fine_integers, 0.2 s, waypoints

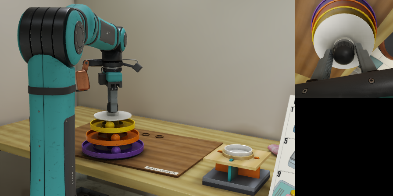R 472 398 163, 0 0 -100, -40 -92 0, 44. Camera -343 -861 507, 59 78 -21, 80 -61 1
47190,39800,16279,-30724,6409,14,4397

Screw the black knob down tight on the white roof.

47237,39806,16236,-31150,-3945,46,4397
